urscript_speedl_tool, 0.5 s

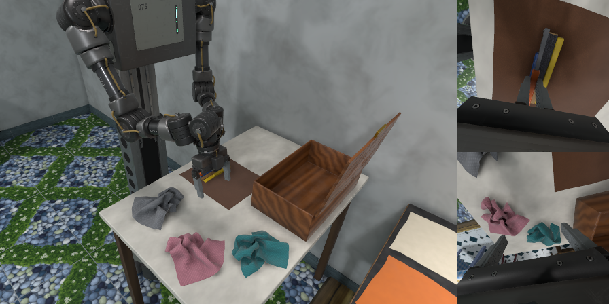R -21 628 716, 15 98 -15, 69 0 73, 110. L -44 787 1020, 0 100 0, 73 0 -68, 12. Base. Camera 822, 2 57 82, 100 -4 0

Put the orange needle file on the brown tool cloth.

speedl(in_tool([0.000, 0.000, 0.000, 0.00, 0.00, 0.00]), a=5) # right
rq_move(0) # right
speedl(in_tool([0.000, 0.000, 0.015, 0.00, 0.00, 0.00]), a=5) # left
rq_move(255) # left
set_base([0.000, 0.000, 0.000])
